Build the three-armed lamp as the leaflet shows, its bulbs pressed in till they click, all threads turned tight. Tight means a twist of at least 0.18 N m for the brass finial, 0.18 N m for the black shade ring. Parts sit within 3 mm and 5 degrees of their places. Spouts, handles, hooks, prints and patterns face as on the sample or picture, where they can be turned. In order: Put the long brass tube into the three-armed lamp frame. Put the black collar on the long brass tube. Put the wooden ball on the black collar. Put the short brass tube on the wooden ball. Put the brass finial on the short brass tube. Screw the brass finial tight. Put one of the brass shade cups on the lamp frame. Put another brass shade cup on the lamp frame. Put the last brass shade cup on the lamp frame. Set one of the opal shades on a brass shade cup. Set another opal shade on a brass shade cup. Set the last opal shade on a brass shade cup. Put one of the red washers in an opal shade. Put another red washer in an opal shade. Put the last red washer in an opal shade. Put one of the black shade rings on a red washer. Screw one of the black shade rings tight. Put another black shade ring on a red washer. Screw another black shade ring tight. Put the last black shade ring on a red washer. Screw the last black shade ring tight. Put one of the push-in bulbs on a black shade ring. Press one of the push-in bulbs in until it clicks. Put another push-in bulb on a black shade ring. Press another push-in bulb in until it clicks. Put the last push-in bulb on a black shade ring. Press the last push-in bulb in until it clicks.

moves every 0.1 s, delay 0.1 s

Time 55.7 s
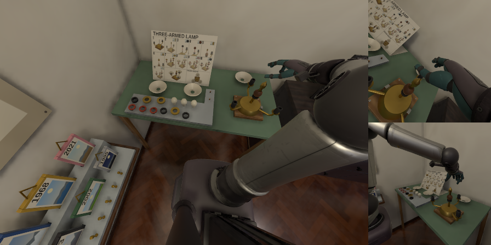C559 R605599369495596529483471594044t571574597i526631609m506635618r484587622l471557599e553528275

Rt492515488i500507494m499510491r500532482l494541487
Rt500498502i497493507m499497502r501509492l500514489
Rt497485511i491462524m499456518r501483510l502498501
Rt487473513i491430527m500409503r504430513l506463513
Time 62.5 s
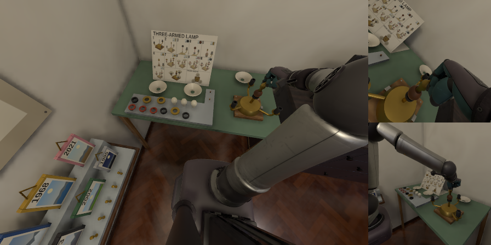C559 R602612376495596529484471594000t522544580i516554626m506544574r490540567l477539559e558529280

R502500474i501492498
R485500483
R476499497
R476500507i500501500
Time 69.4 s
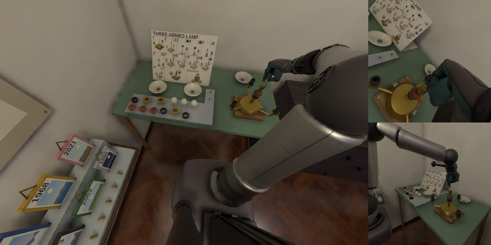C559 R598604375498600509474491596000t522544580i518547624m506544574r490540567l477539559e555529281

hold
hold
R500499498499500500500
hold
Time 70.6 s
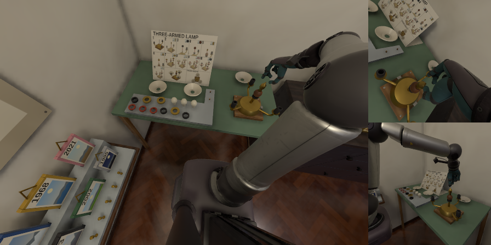C559 R600602374500600500470501596043t517518623i519586629m505566617r490540567l478539559e556530284

Rt499479498i504514496m501529503
hold
hold
hold
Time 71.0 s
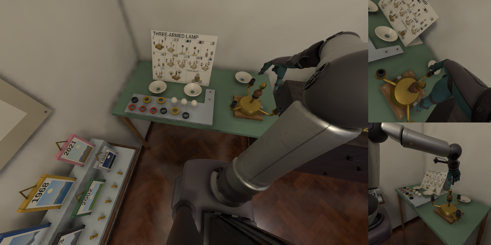C559 R600602374500600500470501596096t515488623i523602625m506606625r490540567l479539559e556530284

R499501499t500511501i500491500m500488500
R499502500t500516502i500491500
R499503500t500515501i500491499m500488500
R500504500t500512500i500492499m500488500
R500505499t500511500i500489500m500488500
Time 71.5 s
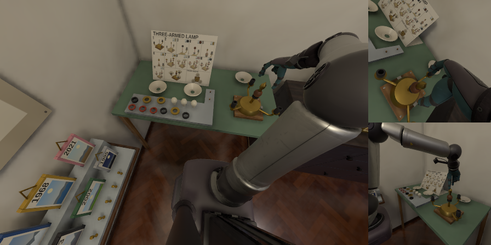C559 R600603374500600500470501596077t515502625i523592626m506594625r490540567l479539559e556530284

R500506499t500512500i500488500m500488500
R499506499t500512500i500488500m500488500
R499507499t500510500i500488500m500488500
R500508499501499500500t500509500i500493500m500490500
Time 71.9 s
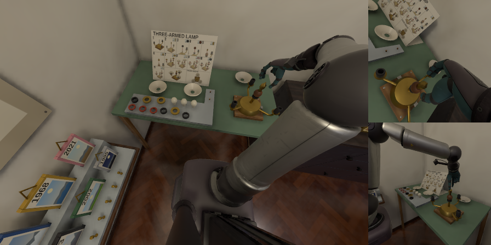C559 R600605374500600500470500596049t515515625i523579625m506580625r490540567l479539559e556530284

R500508499t500502500i500495500m500495500
R500509499t500503500i500497500m500497500
R500509499t500504499i500497499m500497499r500500499
R500510499t501516496i499492498m500492497r500500497l500500498
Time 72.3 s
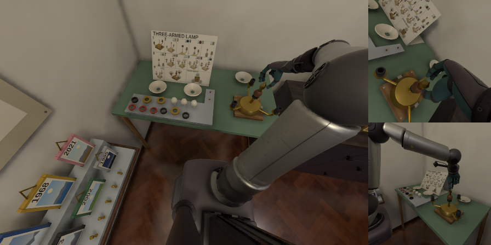C559 R600608374500600500470500595034t515522625i523571625m506570625r490540567l479539559e557530285

R500510499t500506499i500497500m500497499r500500499l501500500
R500508499t501517495i499492498m500492497r500501498l500500499
R499506499t503529488i499486496m500487495r500500497l500500498
R499504499t505539480i498480493m499482492l501500497
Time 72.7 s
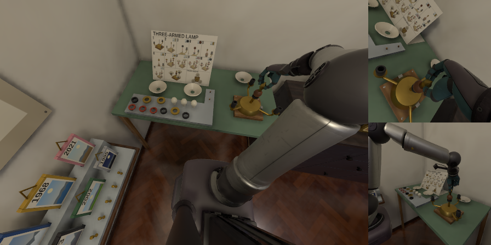C559 R600611374500600500470500595020t515530623i523565625m506565624r490540565l479539559e557531286

Ri498482493r500500497
Rt505538481i497480493m499481492r500500497l501501498
R499502500l500500498
Ri497480492r500501497l500500498
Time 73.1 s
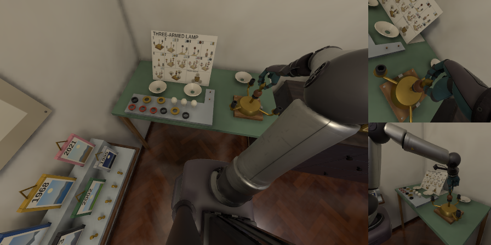C559 R600612374500600501470500595016t515532622i524564624m505563623r490540561l479539555e557531286

R499502500500502500500t505538480l500500498
R499502500500512500500
R499502500500523500500r500501498l500501498
R499502500500531500500
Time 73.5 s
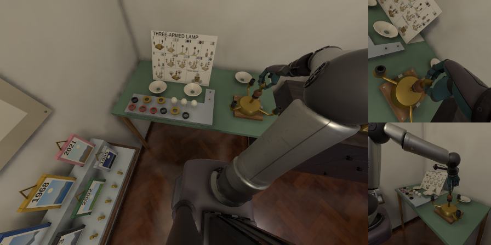C559 R600612374500600500473500596016t515532623i523563624m505563624r490541558l479540553e557530285

R499502500500534500500
R499502500500534500500t507538480r499501499l500501499
R499502500500532500500
R500502500501531500500
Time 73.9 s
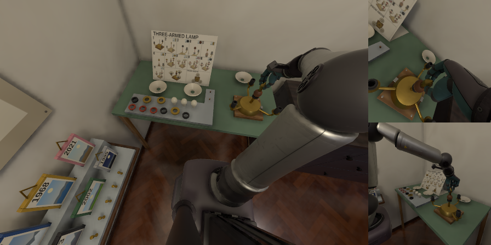C559 R600612374500600500510500600016t513532623i523563624m505563624r490542557l478541551e550528281

R500502500501531500500
R500502500501531500500
R501502500500529500500t510538480r500501499
R501502500500521500500
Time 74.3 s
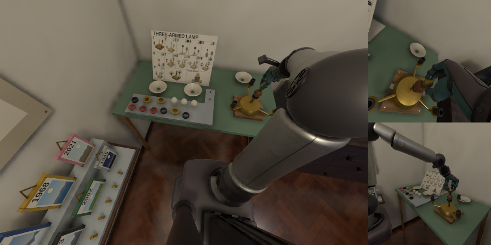C559 R600612374500600500544500590015t511533622i524563624m505564624r489542556l478541551e545528279

Rt510530487i498486495m500485493
R501500499t504511497i499495499m500495498r500499500
R501499499t501499500i500502500m500501500
Rt501497500i499504500m500503500
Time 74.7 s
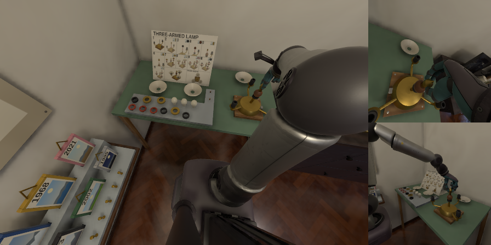C559 R599612374500600500559499581016t510532622i524562624m505564624r490543556l478541551e543528280

Rt501497500i500504500m500503500
Ri500503500
Ri500501500m499500500
Ri500498500m500499500
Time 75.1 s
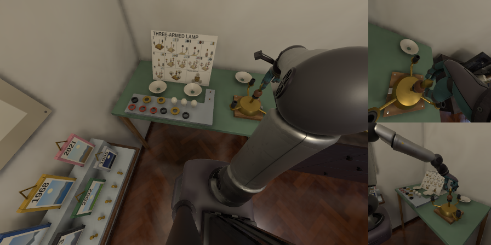C559 R599612374500600500560500580024t510528623i524566624m504567624r490542556l478541551e542528280

Rt500498500i500498500r500500501l500500501
Rt502497501i500501501m501501501r500500503
R500497499t503497501i500503501m501502501r500499503l501498505
R500485499r500497504l500499504
R498472499500499500500t502493501i500508500m501507500r500499505l500499502
R483466500500494500500t502481501i500519500m501519500r500500504l501499503
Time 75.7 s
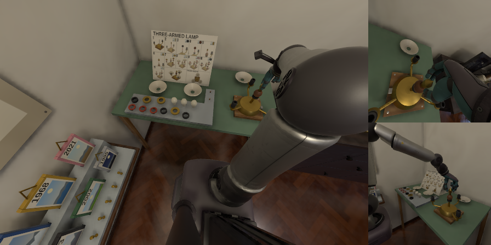C559 R599611374500600500560500580028t513525623i524568625m505568625r490541560l478540555e542528279

R465470501500488500500i500518500r500501503l501499503
R447483503500482500500r500500502l501499503
R437495504500479500500r500500502
R432506504500477500500r500500502l500500502
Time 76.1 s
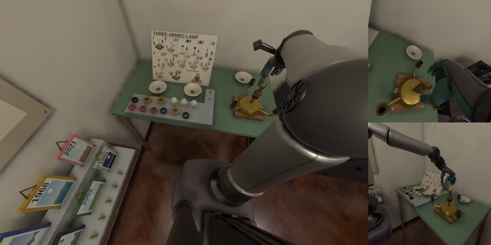C559 R590601375500600500550500586064t515508625i524586625m506586625r490540564l479539558e541526272

R431510504500477501500
R431513504500477501500
R432514505500477500500
R431516505500477500500
